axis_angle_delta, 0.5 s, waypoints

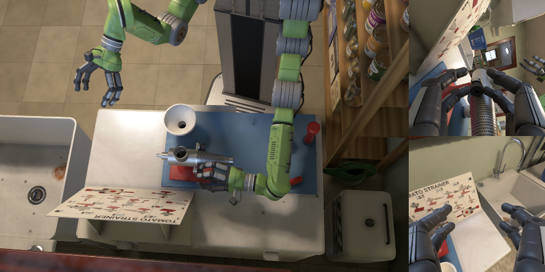R 498 -310 408, 79 -21 -58, -26 -97 0, 84, tips 18 -50 147, 18 50 147, -18 50 147, -18 -50 146. L 587 24 139, 13 -99 -3, -31 -7 95, 30, tips 19 23 147, 18 -23 146, -18 -18 144, -18 19 144. Base. Camera 851 258 1424, -29 -20 -94, -31 95 -10

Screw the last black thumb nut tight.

right position: 0.0 0.1 0.0; rotation: -0.59 0.37 0.72 0.4; gripper: 8.5; thumb: 0.0 -0.1 0.0; index: 0.0 0.0 0.0; middle: 0.0 0.0 0.0; ring: 0.0 0.0 0.0
left position: 0.0 0.1 -1.0; rotation: -0.21 0.98 0.00 33.2; gripper: 3.0; thumb: 0.0 0.0 -0.1; index: 0.0 0.0 0.0; middle: 0.0 -0.4 0.2; ring: 0.0 0.1 0.2
base: 0.0 0.0 0.0
